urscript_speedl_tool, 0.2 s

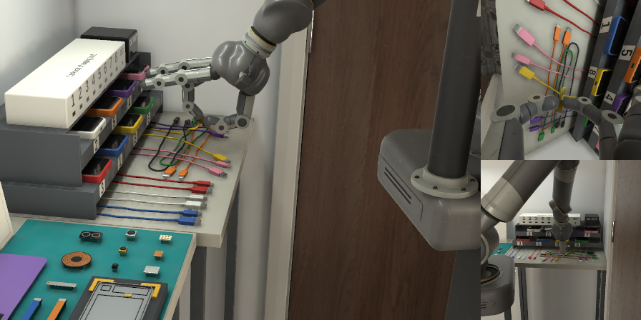R -55 499 1360, -55 84 5, -84 -55 0, 4, tips 0 -15 159, 30 126 156, 0 12 160, -30 126 156. Base. Camera 1415, 2 39 92, 100 -4 0

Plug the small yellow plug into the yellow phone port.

speedl(in_tool([0.006, 0.038, 0.020, 0.05, 0.25, -1.07]), a=5)
rq_move(255)
set_thumb([0.000, 0.000, 0.000])
set_index([0.000, 0.000, 0.000])
set_middle([0.000, 0.000, 0.000])
set_ring([0.000, 0.000, 0.000])
set_base([0.000, 0.000, 0.00])
